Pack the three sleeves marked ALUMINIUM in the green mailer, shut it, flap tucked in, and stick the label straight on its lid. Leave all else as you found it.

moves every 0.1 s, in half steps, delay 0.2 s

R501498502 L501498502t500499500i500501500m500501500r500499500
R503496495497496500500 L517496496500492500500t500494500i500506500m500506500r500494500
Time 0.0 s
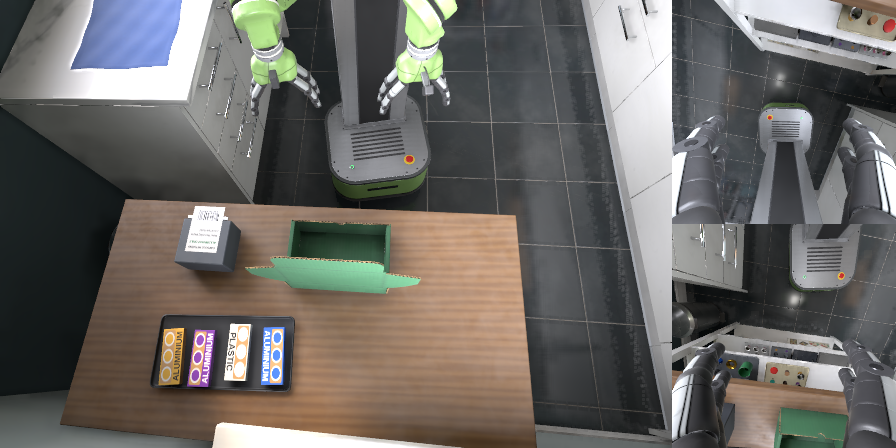C570 R459678393500600500600500508126t518426647i518574647m482574647r482426647e473641464 L534685394500600500400500492126t518574647i518426647m482426647r482574647e566638462

R506494482496492501500 L545490485499478498500t500488500i500512500m500512500r500488500
R509490467493486501500e496490480 L572486474496462498500t500489500i500511500m500511500r500489500
R513488453492480499500 L589482467496446498500t500491500i500511500m500511500r500489500
R515484443489478499500 L600480463496436498500t500494500i500511500m500511500r500489500
R515484440487478500500e496498461 L603480463496434498500t500495500i500511500m500511500r500489500e507502489
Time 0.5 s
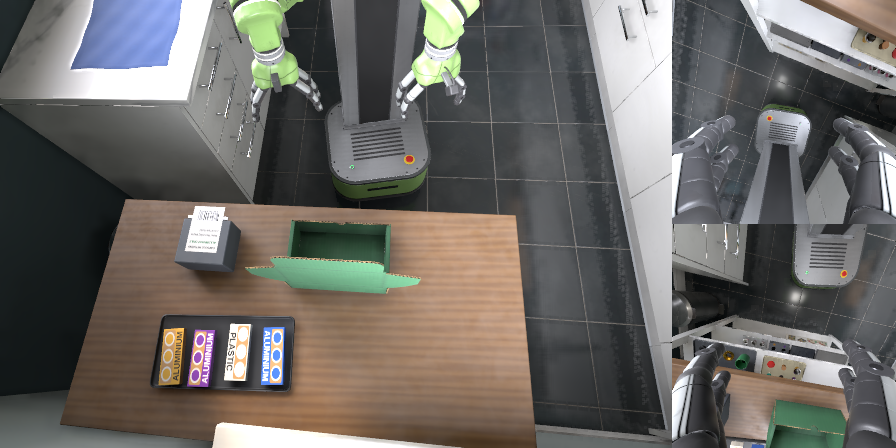C570 R460676387500600497599500516126t518426647i518574647m482574647r482426647e472641462 L544683389501600499404500472107t518562647i518438647m482438647r482562647e567637462

R514482439486476502500 L604478465496434498500t500495500i500511500m500511500r500489500e512502477
R514482439486476502500 L604478468495434497500t500493500i500511500m500511500r500489500e515498474
R514480442486476502500 L606476477495434497500t500492500i500511500m500511500r500489500e518496477
R514478442487478503500 L606474484493434498500t500492500i500511500m500511500r500488500
R515476443485478504500 L607476494494434500500t500491500i500512500m500512500r500488500
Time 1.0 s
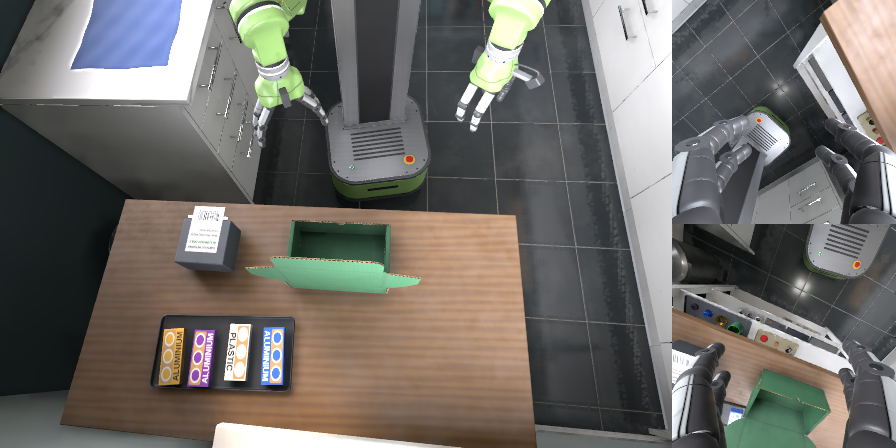C570 R464673370501599486593504536126t518426647i518574647m482574647r482426647e471640451 L572678380503600496437499422081t518552647i518455647m482455647r482545647e571637457

R515470446484478503500e501488470 L609476502494436500500t500491500i500512500m500512500r500488500
R513460453483476504500e502484477 L607476512494436500500t500492500i500505500m500505500r500495500
R512450461481476505500e502486480 L606478521493434501500t500489500i500506500m500506500r500494500
R508442478481478505500e502490490 L604478530493434501500t500488500
R505436496484478506500e501488502 L603476536493436501500t500496499i500508498m500508498r500492498
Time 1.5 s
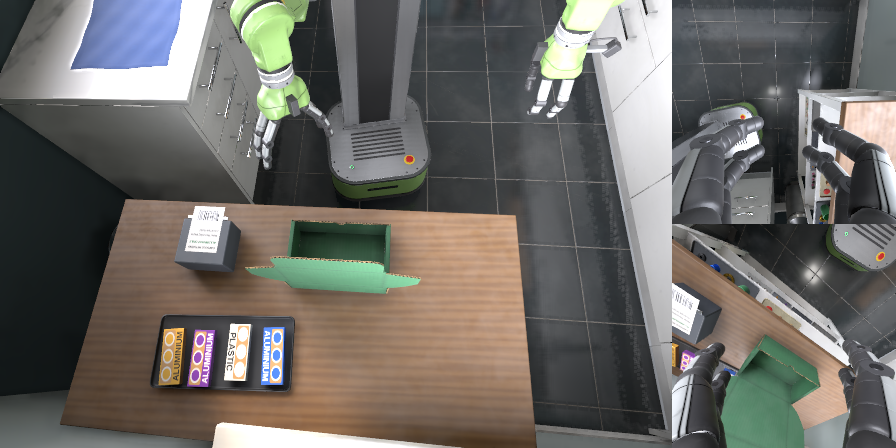C570 R467665355502597474583513554126t518426647i518574647m482574647r482426647e471638442 L600672379505600493492494401053t518538647i518469647m482469647r482531647e576635454

R501434510487478506500e501486507 L602476540493436501500t500489497i500520494m500520494r500480494
R501438517488478507500 L600478541493434501500t500497499i500503499m500503499r500497499
R500448516490482506500 L592480538493442501500t500490498i500508498m500508498r500492498
R500460513492486506500 L577482532496456501500t500502501i500489503m500489503r500511503
R499474508495492504500 L551486520497474500500e519490497
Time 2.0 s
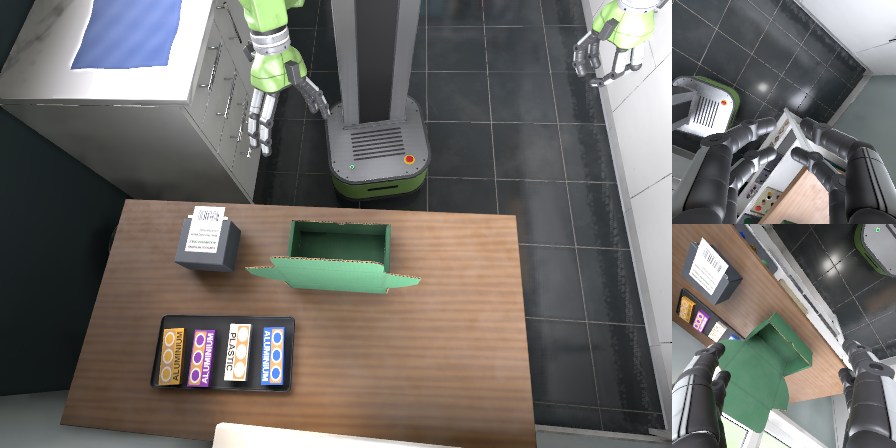C570 R469649355503592462569526567126t518426647i518574647m482574647r482426647e471635442 L627666389508599490550487414027t518525645i518482644m482482644r482518644e583635454

L521494509499490498500e507494499
R497498503 L503498503t500502501e502498499
Le500500500
hold
hold
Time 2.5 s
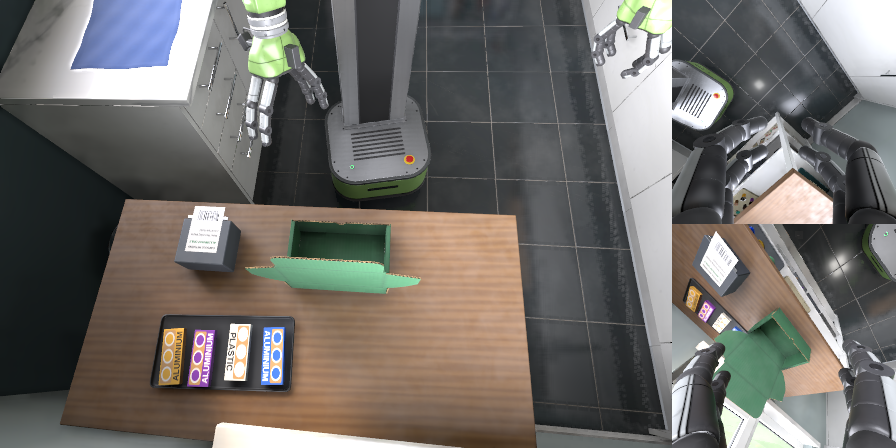C570 R469644356503591459566529570126t518426647i518574647m482574647r482426647e471633443 L637664392509599489563486424038t518527646i518473647m482473647r482526647e587634454

hold
hold
R501498504 L498498504
hold
R498498504
hold
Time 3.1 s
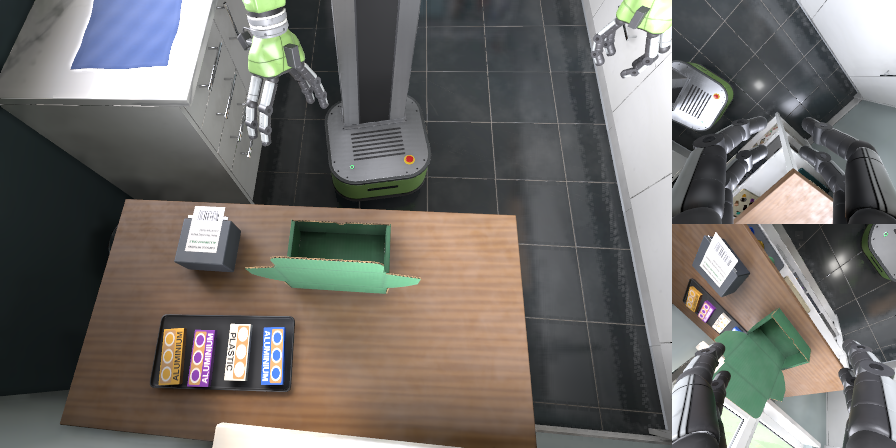C570 R469644356503591459566529570126t518426647i518574647m482574647r482426647e471633444 L636664392509599489563486424038t518527647i518473647m482473647r482527647e587634454

hold
hold
B504495500
B509488499
B516480498
L491496495 B521473497
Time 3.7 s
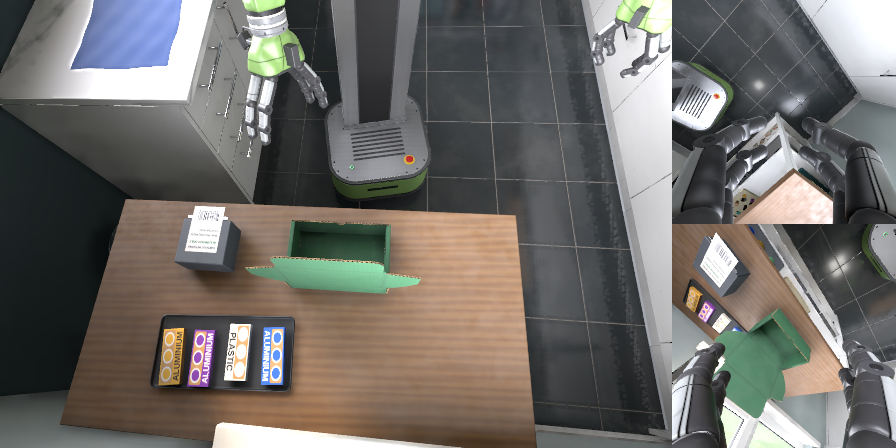C570 R469644356503591459566529570126t518426647i518574647m482574647r482426647e471633443 L636664392509599489563486424038t518527647i518473647m482473647r482527647e586634453

B527465497
B532459496
B536454496
B539450495
B541447495
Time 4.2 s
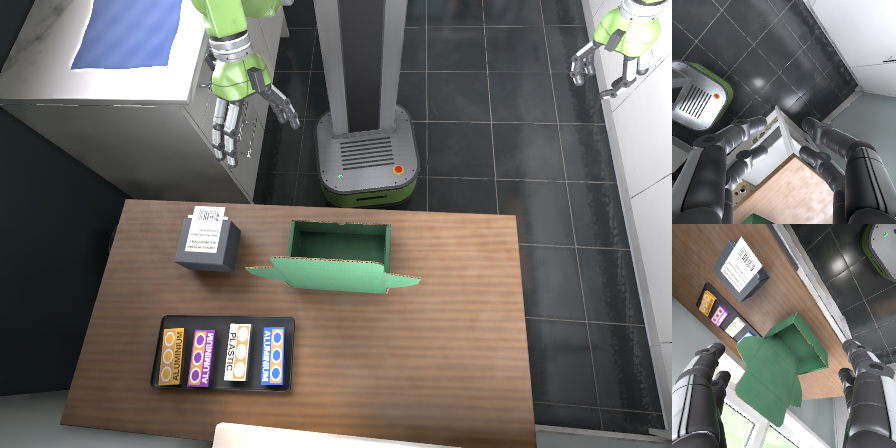C570 R452644344502591459566529569126t518426647i518574647m482574647r482426647e456633430 L620664378509599489562486423038t518527647i518473647m482473647r482527647e572634440

B543445495
B544444495
B543445495
B541447495
B539450495
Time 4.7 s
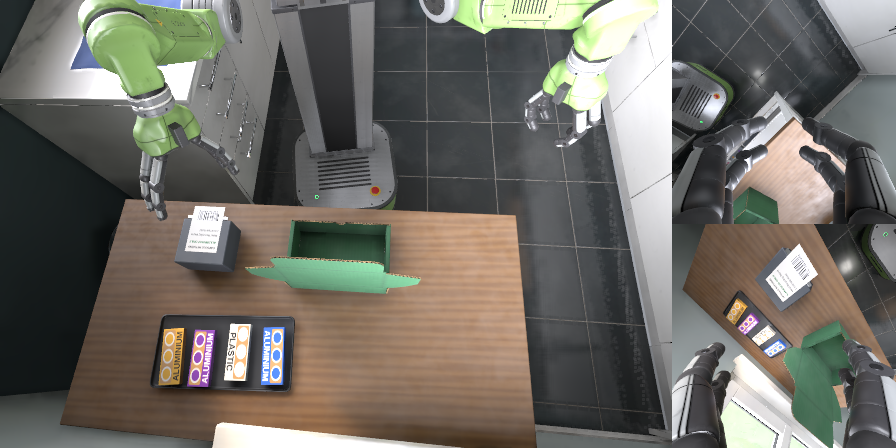C570 R424644321502591459568529568126t518426647i518574647m482574647r482426647e428633408 L592664352509599489561486422038t518527647i518473647m482473647r482527647e545634415

B536454496
B531460497
B526466497
B521473497
B516480498
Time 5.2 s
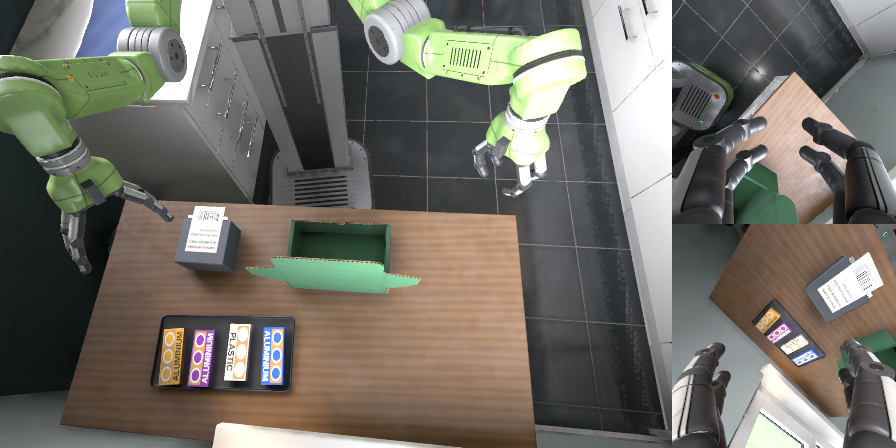C570 R396644300501591460569528567126t518426647i518574647m482574647r482426647e403633388 L565664329509599489559486421038t518527647i518473647m482473647r482527647e519634393

B510488499
hold
hold
hold
hold
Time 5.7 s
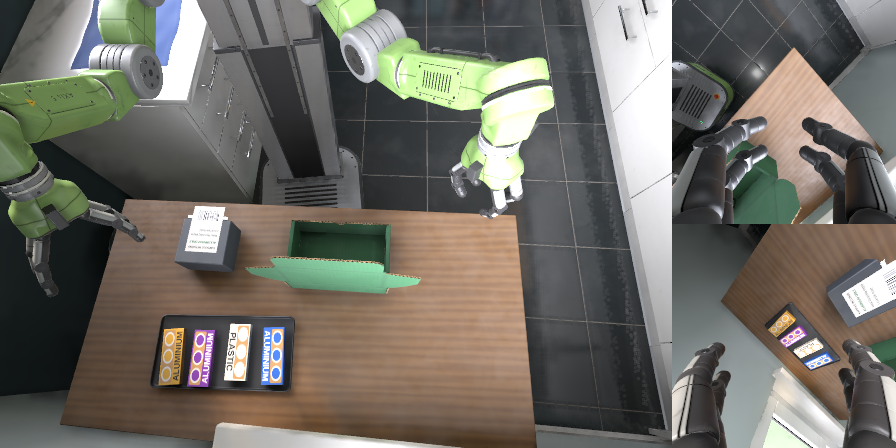C570 R386644293501591460569528566126t518426647i518574647m482574647r482426647e394633381 L556664320509599489559486420038t518527647i518473647m482473647r482527647e510634385

hold
hold
hold
hold
hold
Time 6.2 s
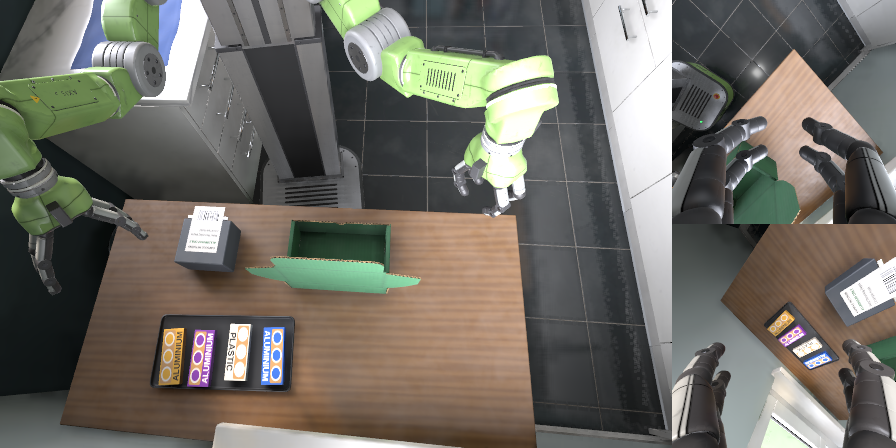C570 R387644294501591459569529566126t518426647i518574647m482574647r482426647e394633380 L557664321508599489559486421038t518527647i518473647m482473647r482527647e510634385

hold
R501500504 L500500503
R498510501e500510497 L498510501e502512499
R498526501e500526497 L498526501e502526499
R498542501e500540500 L498540501e500540500
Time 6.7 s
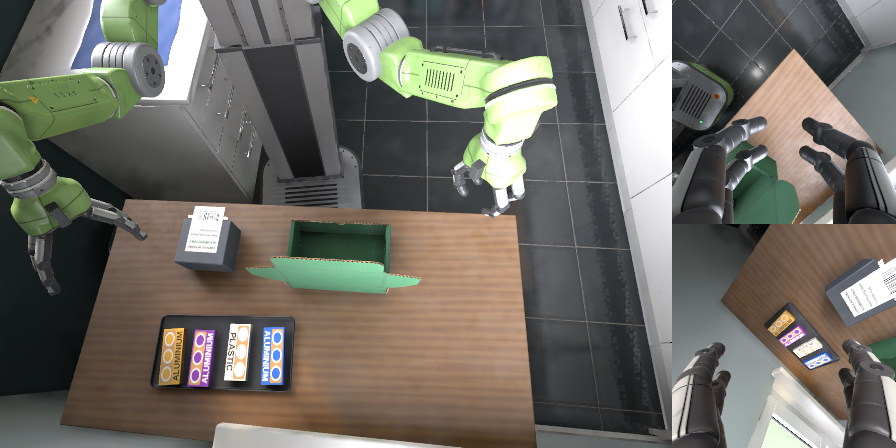C570 R387644294501591459569529566126t518426647i518574647m482574647r482426647e394633380 L556664321508599489559486421038t518527647i518473647m482473647r482527647e510634385

R498552501e501548502 L498552501e500548500
R498554501e500552500 L500552503e500552500
R500548503e500548500 L500548503e500548500
R500542503e500544500 L500542503e500544500
R500538503e499542498 L498540501e502542499
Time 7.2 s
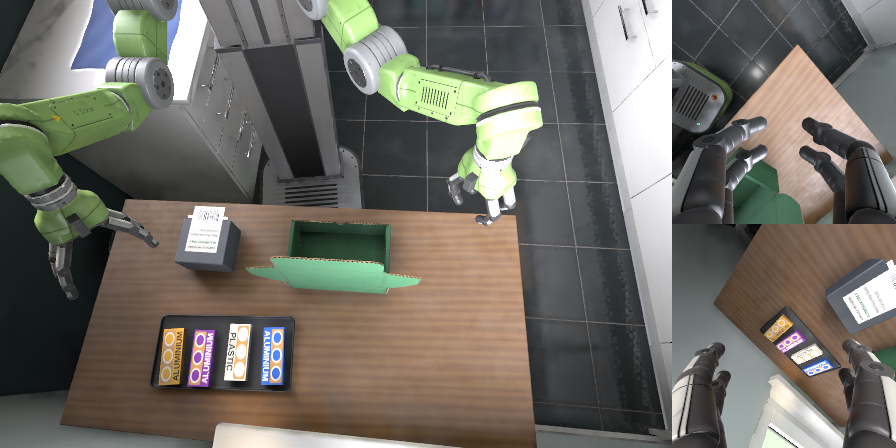C570 R387655293501591460569529566126t518426647i518574647m482574647r482426647e394643381 L556675321509599489559486420038t518527647i518473647m482473647r482527647e510645385

R500540503e500542497 L498540501e502542499
R498540501e500540497 L498538501e502540499
R498530501e499534496 L500528503e502534499
Re499520496 L500514503e502520496
hold
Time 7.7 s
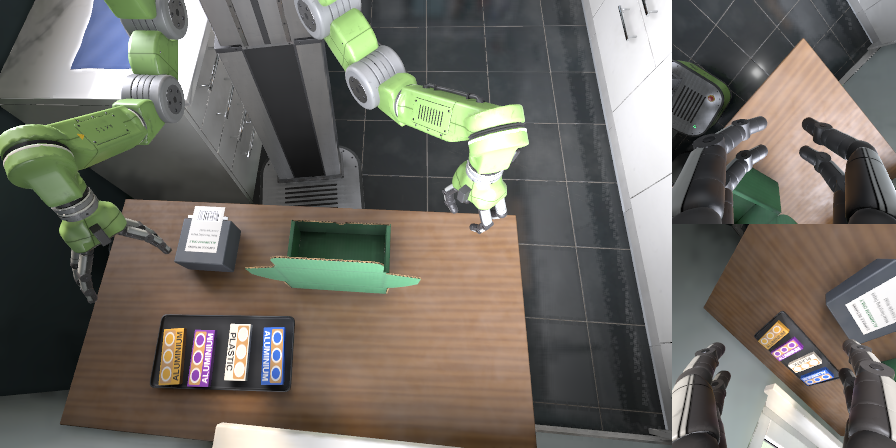C570 R387667293501591459569529566126t518426647i518574647m482574647r482426647e394655381 L556687321509599489559486420038t518527647i518473647m482473647r482527647e510656385

R500500503
hold
hold
R500512484506512498500t500502500i500498500m500498500r500502500
R501528467512524495500t500508500i500492500m500492500r500508500
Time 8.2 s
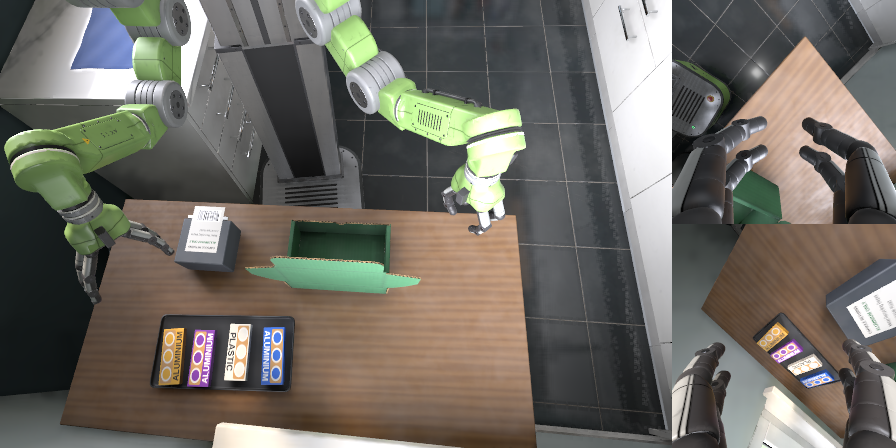C570 R387668293501591459569529566126t518426647i518574647m482574647r482426647e394657380 L556688321509599489559486421038t518527647i518473647m482473647r482527647e510659385

R501536457516528494500t500512500i500488500m500488500r500512500
R501536457516528494500t500511500i500489500m500489500r500511500
R501536457513530494500t500508500i500489500m500489500r500511500
R501536457513530494500t500505500i500489500m500489500r500511500
R499536459513530494500t500505500i500489500m500489500r500511500
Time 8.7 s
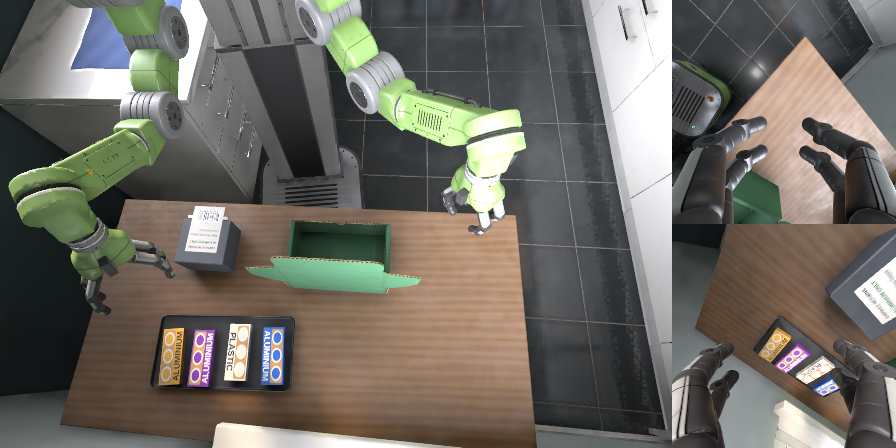C570 R388675285498595470581519555108t518438647i518562647m482562647r482438647e394655370 L556689321509599489559486420038t518527647i518473647m482473647r482527647e510659385

R499536459513530494500t500506500i500489500m500489500r500511500
R501536457513530494500t500507500i500489500m500489500r500511500
R500536456513530494500t500508500i500489500m500489500r500511500
R500536456515530496500t500508500i500491500m500491500r500509500
R501536457513530494500t500509500i500495500m500495500r500505500
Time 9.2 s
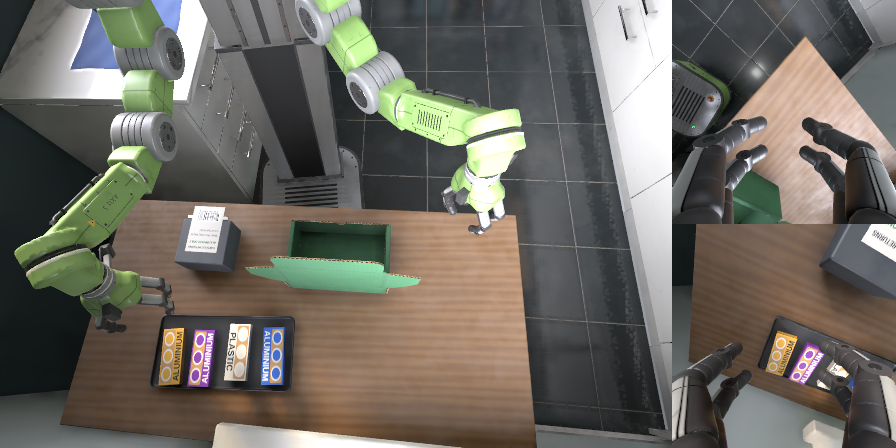C570 R388686274497599484594508532082t518448647i518545647m482545647r482455647e394653355 L556688321509599489559486421038t518527647i518473647m482473647r482527647e510659385

R502536459513530494500t500509500i500497500m500497500r500503500
R498532463512526495500t500508500
R498518478507516496500t500505499i500488498m500488498r500512498
Rt500502500i500499500m500499500r500501500
Rt500501500
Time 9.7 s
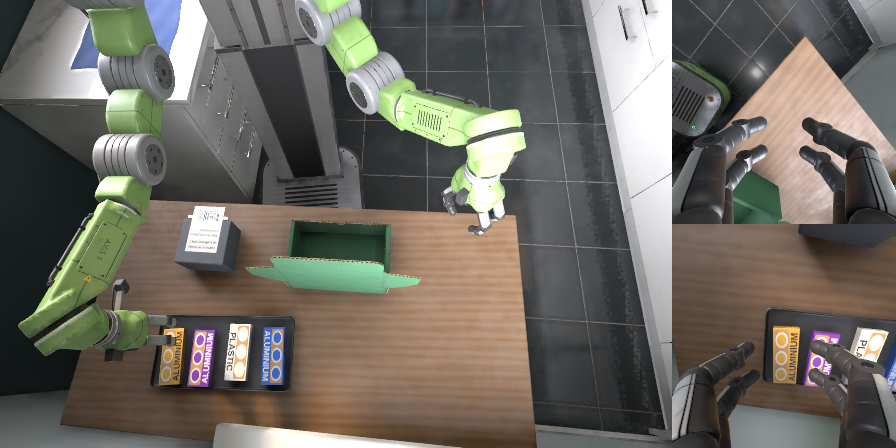C570 R388695263499600500600501507059t518461647i518537647m482537647r482463647e393646339 L556689321509599489559486421038t518527647i518473647m482473647r482527647e510659385

R500498503497500500500
R500498503
R500502500
R499516490
R500532479
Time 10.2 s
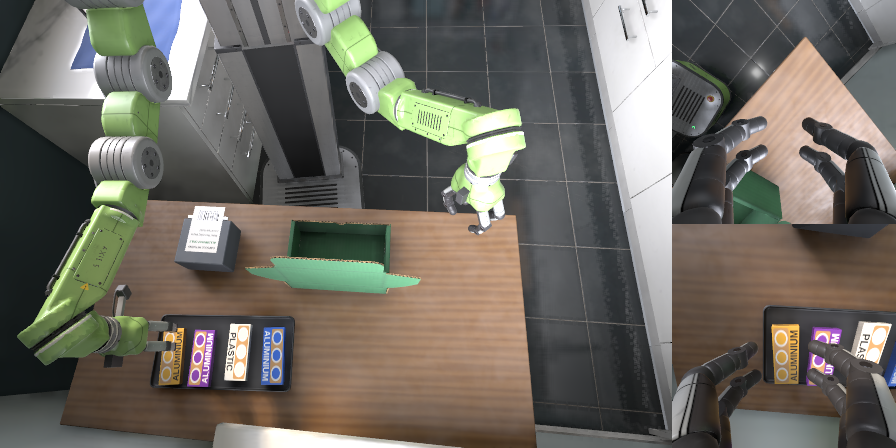C570 R388696262500600500600500504055t518464647i518535647m482535647r482465647e393645338 L556688321509599489559486421038t518527647i518473647m482473647r482527647e510659385

R501548470 L498498501
R501554467
R500550479497502500500
R499542490
R499538498
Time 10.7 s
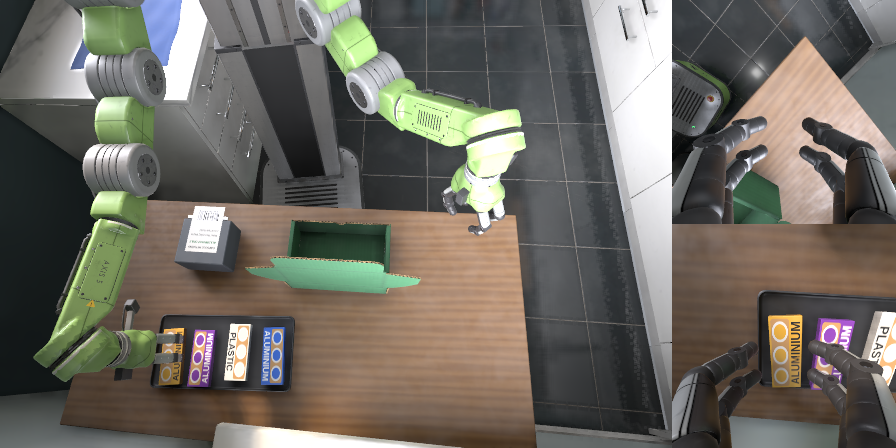C570 R389706256500600501600500504056t518464647i518536647m482536647r482464647e393643332 L556688321509599489559486421038t518527647i518473647m482473647r482527647e510659385

R498530501
R500518503
hold
hold
hold
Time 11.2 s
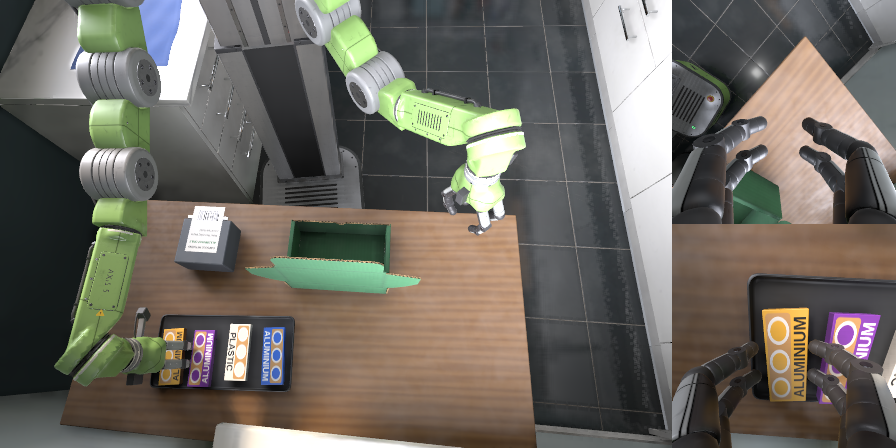C570 R389714254499600500600501503055t519464647i518536647m482536647r482464647e393642331 L556688321509599489559486421038t518527647i518473647m482473647r482527647e510659385

Rt500505500i500495500m500495500r500505500
hold
Ri500494500m500494500r500506500
Rt500505500i500494500m500494500r500505500
Rt500505500r500501500
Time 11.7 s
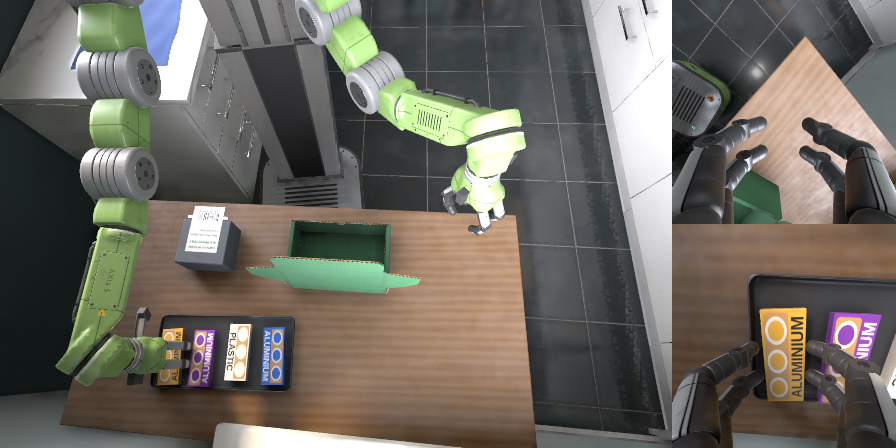C570 R389714254499600500600501503051t519465647i518532647m482532647r482468647e393642331 L556688321509599489559486420038t518527647i518473647m482473647r482527647e510659385

Rt500505500i500499499m500500499r500501499
Rt500505500
Rt500502500i500495499m500495499r500505499
Rt500506499i500485497m500485497r500512498
Rt500511497i500477494m500477494r500519495
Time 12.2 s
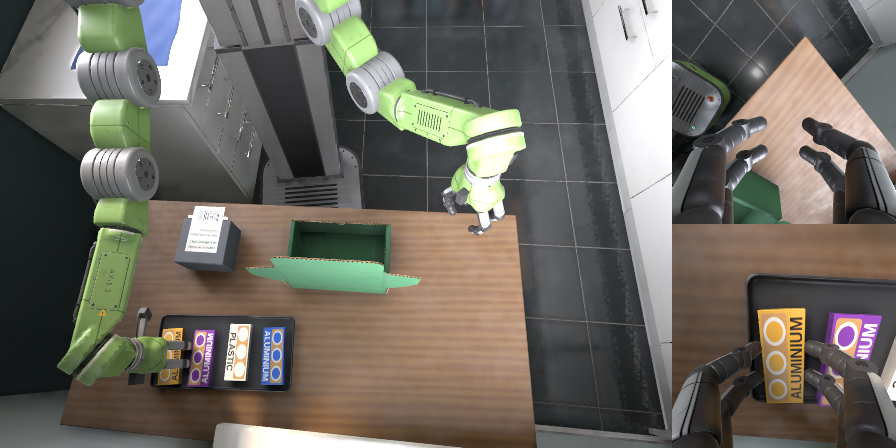C570 R389715254499600500600501503045t519469647i518530647m482531647r482469647e393642331 L556688321509599489559486420038t518527647i518473647m482473647r482527647e510659385

R498486504t500514496i500477493m500477493r500522494
R498462504m500479494r500523494
R507438515500494500500i500480494
R518426534500484500500
R532424554502474499500
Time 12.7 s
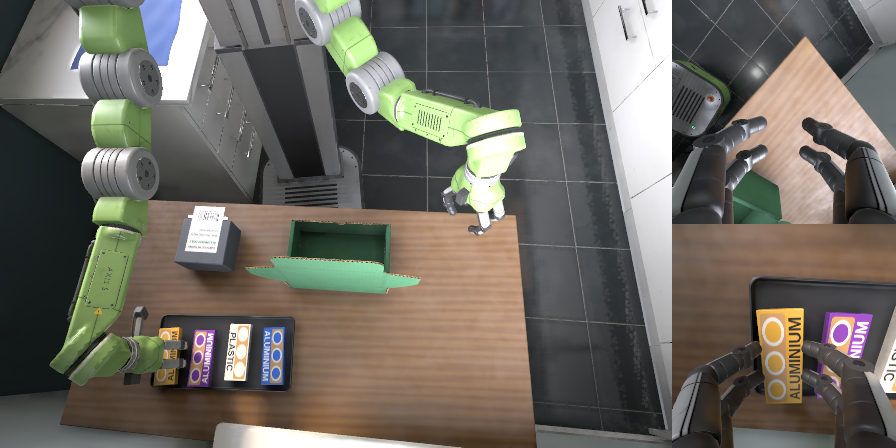C570 R389710254500600499600500503042t519469647i518527646m482527646r482469647e393643331 L556688321509599489559486421038t518527647i518473647m482473647r482527647e510659385

R541426567503468500500
R547438575503466500500
R552456584503464500500
R556472589503464500500
R557486593503464500500
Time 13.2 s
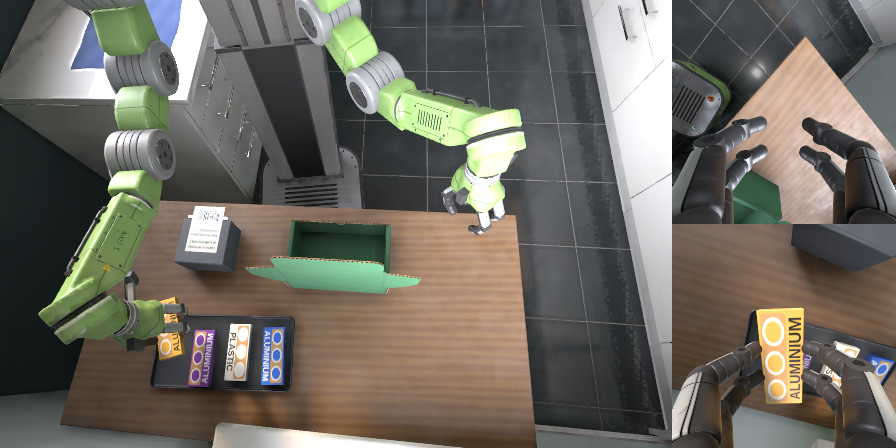C570 R398692269500600499596501528042t519469647i518527646m482527646r482470647e397648344 L556688321508599489559486421038t518527647i518473647m482473647r482527647e510659385

R557494593503466500500
R558500595504466499500
R560500593504466499500
R560500590503464500500
R563500588503464500500
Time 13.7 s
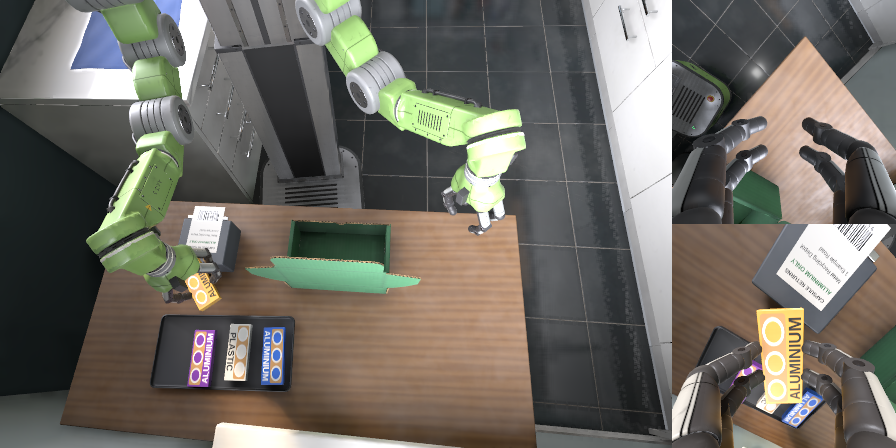C570 R413689293500600498582501557042t519469647i518527646m482527646r482470647e402653364 L556688321508599489559486420038t518527647i518473647m482473647r482527647e510659385

R569502586503464500500
R580502571503466500500
R592500551503466500500
R601500530504464499500
R607500512502464499500
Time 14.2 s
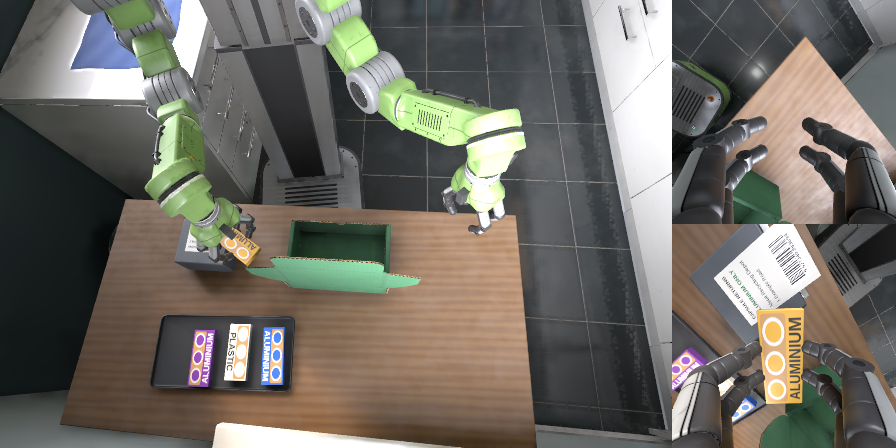C570 R432689314499600499561501579042t519469647i518527646m482527646r482470647e405654381 L556688321509599489559486421038t518527647i518473647m482473647r482527647e510659385

R608500501502466499500
R607500494500466497500
R607498491500466497500
R606498489499466498500
R599498490499468498500
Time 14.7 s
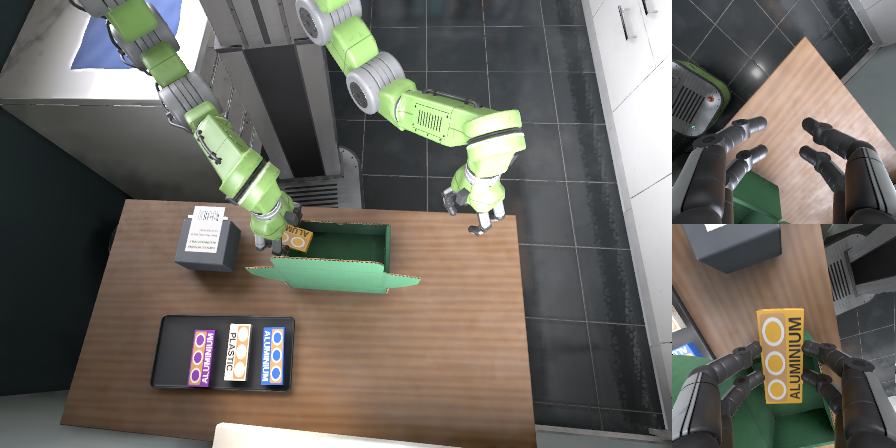C570 R460690315499600500533500594042t519469647i518527646m482527646r482470647e416652375 L557689321509599489559486420038t518527647i518473647m482473647r482527647e510659385

R583498493500472497500
R556496495499482496500
R524496498497492497500
hold
hold
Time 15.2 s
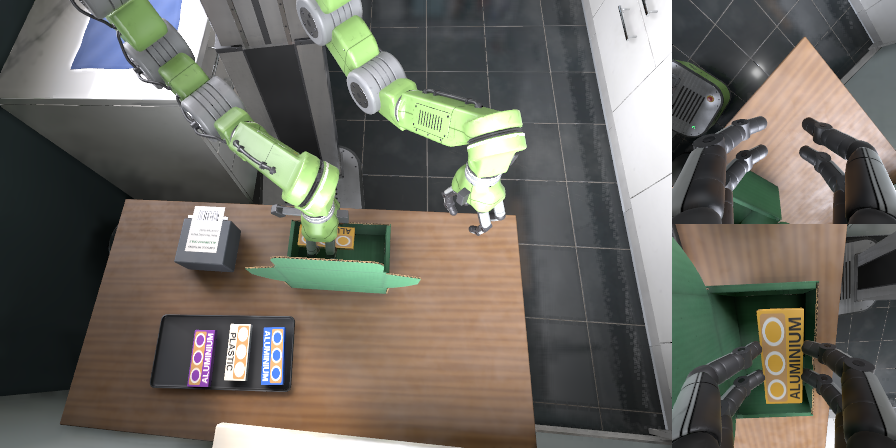C570 R481690313499600501511500599042t519469647i518527646m482527646r482470647e430648367 L557689321508599489559486421038t518527647i518473647m482473647r482527647e510659385

hold
R498500501
R502502499
R513506484
R522514471
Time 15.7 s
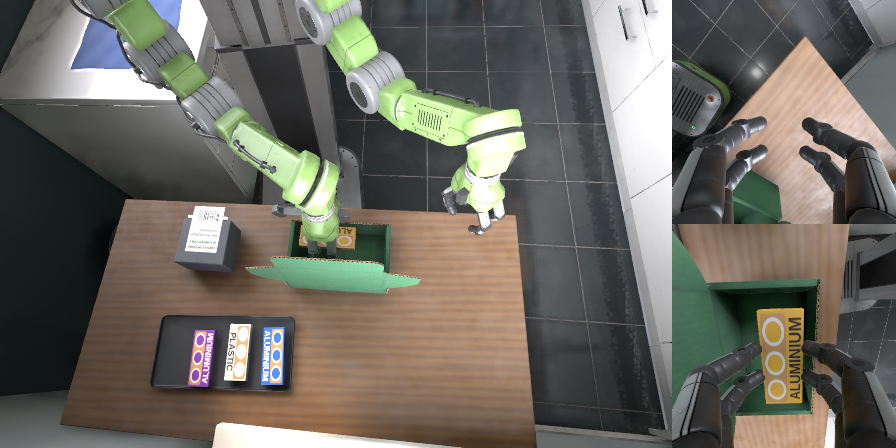C570 R481690313500600500511500599042t519469647i518527646m482527646r482470647e431649367 L556688321508599489559486420038t518527647i518473647m482473647r482527647e510659385

R520532470
R511552483
R503564495
R500566500
R497562503
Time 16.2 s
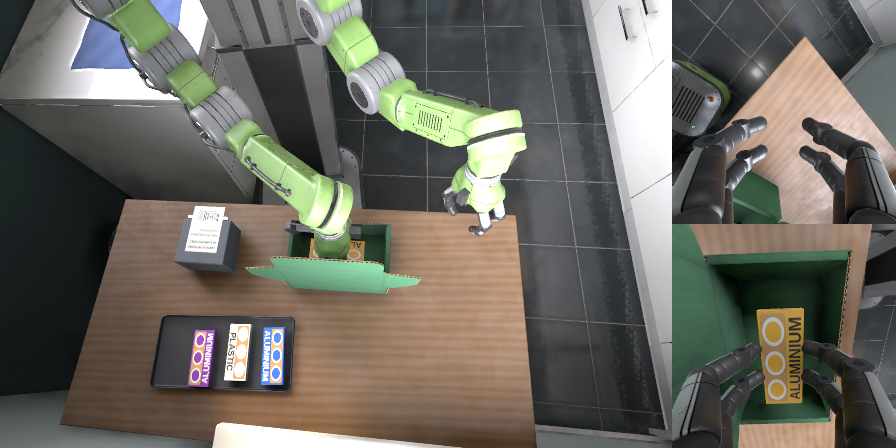C570 R486699307499600500511500599042t519469647i518527646m482527646r482470647e434650362 L557689320508599489559486420038t518527647i518473647m482473647r482527647e510659385

R497560503
R497548503
R498534501
R498516501
hold
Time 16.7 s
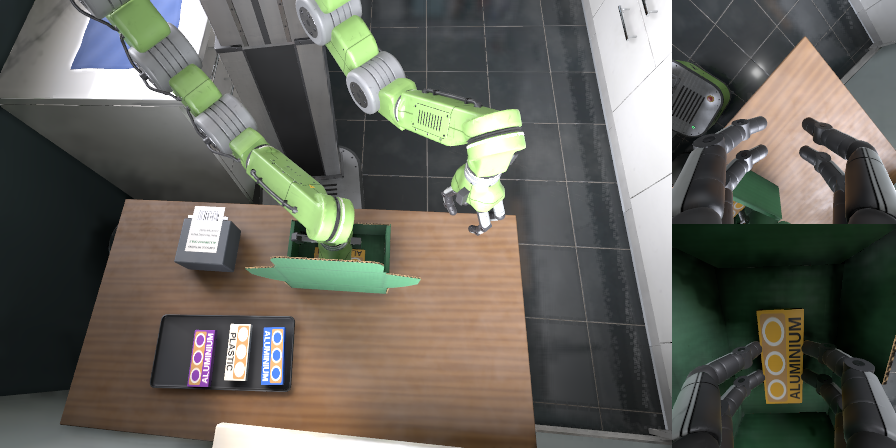C570 R486714307500600500511500599042t519469647i518527646m482527646r482470647e434656363 L557688321508599489559486421038t518527647i518473647m482473647r482527647e510659385

hold
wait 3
R496498501
hold
hold
hold
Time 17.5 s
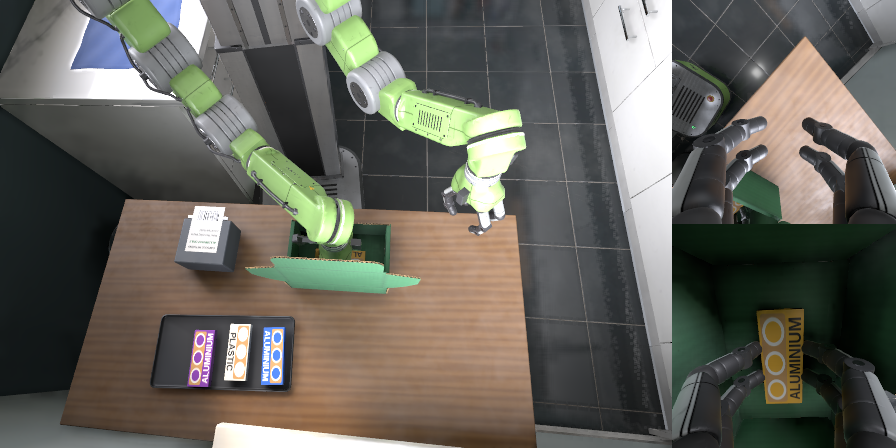C570 R486715307500600500511500599042t519469647i518527646m482527646r482470647e433657363 L557689321508599489559486420038t518527647i518473647m482473647r482527647e510659385

R498500504t500507499i500489498m500490498r500511498
Rt500499500i500499500m500499500r500501500
R498500501i500501500m500501500r500499500
Rt500499500i500501500m500501500r500499500
R498496501t500499500i500502500m500502500r500499500
R497490503t500498500i500502500m500502500r500498500
R497470503t500497500i500503500m500503500r500497500
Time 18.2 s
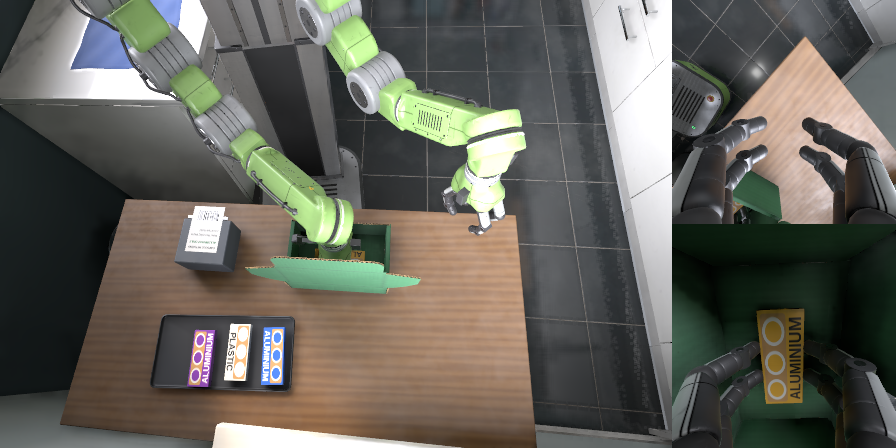C570 R486715307500600500511500599046t519467647i518529647m482529647r482467647e433657363 L557688321508599489559486421038t518527647i518473647m482473647r482527647e510659385

R498448501t500498500r500498500
R500422503t500500499i500504500m500503500r500499500
R495406507t500501500
R478406514500506500500
R456422522500514500500
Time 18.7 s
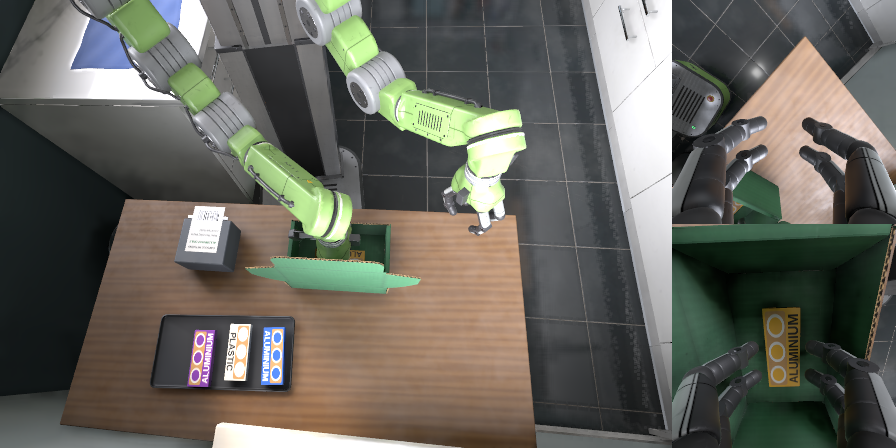C570 R486705307500600499511500599052t519465647i518533647m482533647r482465647e433654363 L557688321508599489559486420038t518527647i518473647m482473647r482527647e510659385

R431450529500526500500
R408478533500534500500
R395494531500536500500
R393498525499536498500
R393500519499536498500
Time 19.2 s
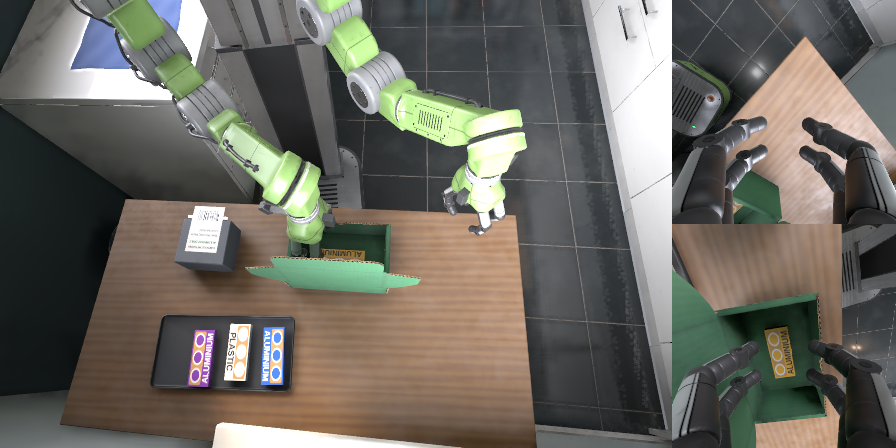C570 R472688312501600498527502596053t519465647i518535647m482534647r482465647e425652369 L557689321508599489559486420038t518527647i518473647m482473647r482527647e510659385

R394502513500538500500
R393502506500538500500
R394500498500538500500
R396500482500538500500
R404502466498538501500
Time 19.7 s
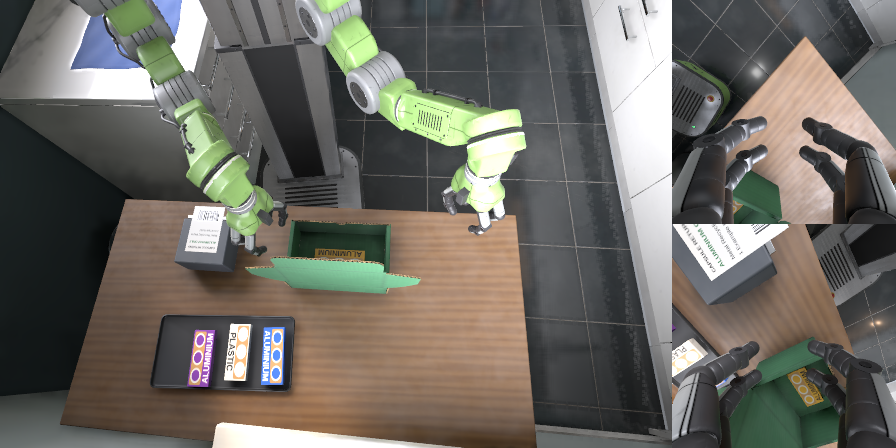C570 R445688316503600495557502582053t519465647i518535647m482534647r482465647e409656381 L557688321508599489559486420038t518527647i518473647m482473647r482527647e510659385

R415502446498538501500
R430500429497538500500
R445500416497536500500
R454500408497536500500
R461500404496538498500
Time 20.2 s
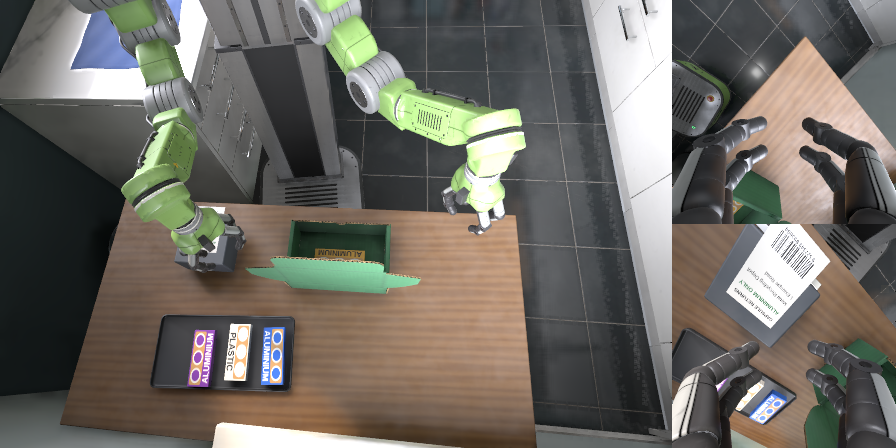C570 R422688305503600493581502558053t519465647i518535647m482534647r482465647e403658377 L556688321508599489559486421038t518527647i518473647m482473647r482527647e510659385

R467500402496538498500
R472502401494536500500
R472508401493536498500
R471518404493538498500
R474526407495536497500
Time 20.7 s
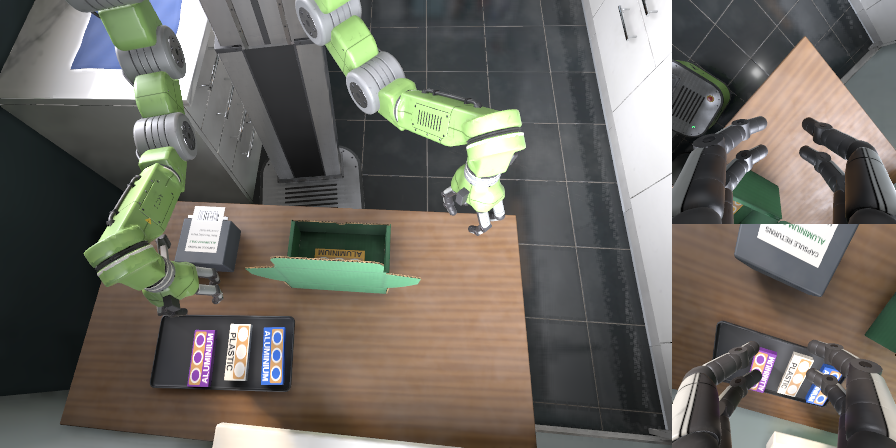C570 R413689279501600492596501528053t519465647i518535647m482534647r482465647e403656355 L556688321509599489559486421038t518527647i518473647m482473647r482527647e510659385

R478528421496532498500
R482524442494524500500
R490514469494514500500
hold
R498500501
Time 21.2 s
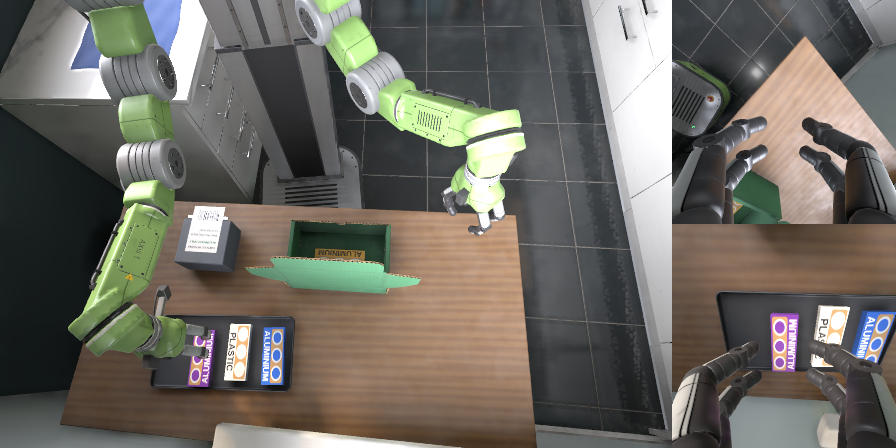C570 R407696257499599490600501499053t519465647i518535647m482534647r482465647e401651339 L556689320509599489559486420038t518527647i518473647m482473647r482527647e510659385

Re499474508
hold
hold
hold
hold
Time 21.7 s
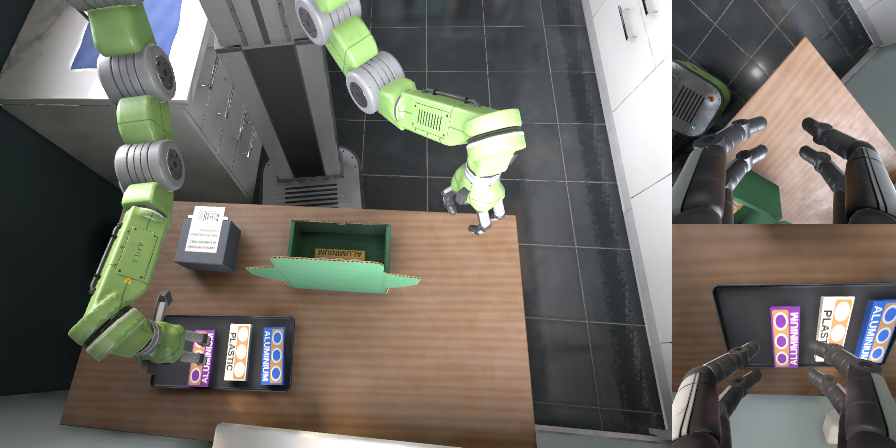C570 R406696255499599488600500497053t519465647i518535647m482534647r482465647e401651338 L556688321509599489559486421038t518527647i518473647m482473647r482527647e510659385

R500498503
hold
hold
R501516492t500497500i500503500m500504500r500497500
R500536479
R500550472r500498500
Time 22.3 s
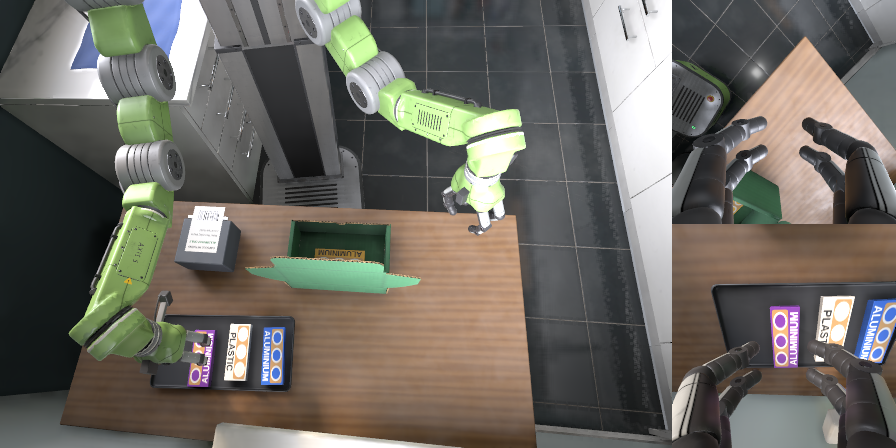C570 R406697255499599488600500497053t519465647i518535647m482534647r482465647e401651338 L556688321509599489559486421038t518527647i518473647m482473647r482527647e510659385

R498554470
R498550478497502500500
R499542490
R499536498
R498530501
